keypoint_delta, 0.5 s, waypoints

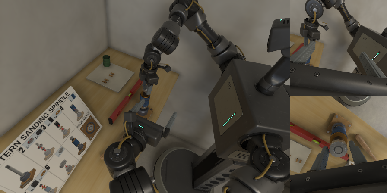R 76 594 569, 0 100 0, 35 0 -94, 50. L 91 429 318, 50 7 86, 86 -14 -49, 110. Camera 829, 9 75 65, 99 -11 0

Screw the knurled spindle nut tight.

R501500501454500439544499557 L500500501501500498501500499
